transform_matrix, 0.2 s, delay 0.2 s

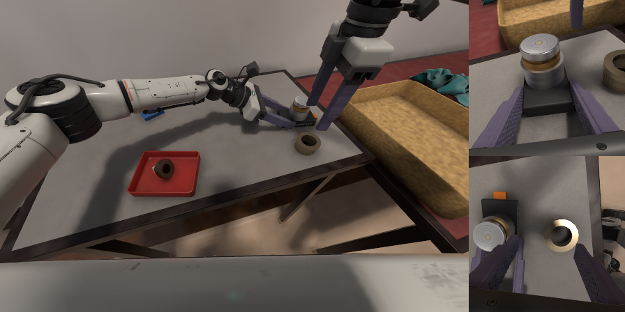R 459 -216 108, 1 0 -100, -100 4 -1, 82. L 549 -184 18, 6 -88 -47, -100 -7 0, 66. Camera 143 -1 361, 59 -1 -81, -2 -100 0
right matrix: -0.039 -0.999 0.010 0.459 -0.999 0.039 -0.002 -0.216 0.002 -0.010 -1.000 0.108; gripper: 0.082
left matrix: 0.034 -0.998 0.056 0.549 -0.467 -0.065 -0.882 -0.184 0.884 0.003 -0.468 0.018; gripper: 0.066

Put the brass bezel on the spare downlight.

right matrix: 0.203 -0.979 0.001 0.432 -0.979 -0.203 -0.002 -0.216 0.002 0.000 -1.000 0.077
left matrix: 0.035 -0.998 0.058 0.550 -0.467 -0.068 -0.882 -0.184 0.884 0.004 -0.468 0.017; gripper: 0.052
